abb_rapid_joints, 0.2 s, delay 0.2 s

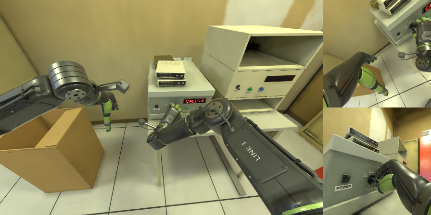R joints 90 0 -137 76 -162 107 -18, 646 -113 106, 88 -27 -39, 18 -57 80, 15, tips 15 32 124, 21 63 125, 4 62 125, -12 63 122, -28 64 110. L joints 90 43 -66 118 65 -99 67, 471 149 226, 0 0 -100, -100 0 0, 96, tips 15 12 123, 21 -106 124, 4 -106 125, -13 -107 122, -28 -104 102. Torso joints 286. Camera 109 -6 534, 79 -7 -61, -9 -100 0
T_ROB_R: MoveAbsJ [90.4,-0.1,-136.6,76.2,-162.0,107.1,-18.5], vmax, fine, tool0;
T_ROB_R: g_MoveTo 14.9;
T_ROB_R: Set_thumb [15.3,32.5,124.2];
T_ROB_R: Set_index [20.7,62.6,125.0];
T_ROB_R: Set_middle [4.1,62.2,125.2];
T_ROB_R: Set_ring [-12.4,62.6,121.8];
T_ROB_R: Set_little [-27.5,63.9,109.6];
T_ROB_L: MoveAbsJ [89.7,43.5,-66.5,118.3,64.9,-98.7,67.3], vmax, fine, tool0;
T_ROB_L: g_MoveTo 96.0;
T_ROB_L: Set_thumb [15.1,12.0,123.1];
T_ROB_L: Set_index [21.1,-105.7,124.2];
T_ROB_L: Set_middle [4.0,-106.2,125.3];
T_ROB_L: Set_ring [-12.5,-106.9,121.5];
T_ROB_L: Set_little [-28.1,-104.4,102.2];
Set_torso [286.4];

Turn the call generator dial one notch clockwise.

T_ROB_R: MoveAbsJ [90.1,-0.2,-136.3,75.4,-161.4,106.7,-18.9], vmax, fine, tool0;
T_ROB_R: g_MoveTo 9.9;
T_ROB_R: Set_thumb [15.2,31.0,124.2];
T_ROB_R: Set_index [20.7,56.4,125.1];
T_ROB_R: Set_middle [4.1,54.3,125.3];
T_ROB_R: Set_ring [-12.5,52.9,122.0];
T_ROB_R: Set_little [-27.7,54.3,108.7];
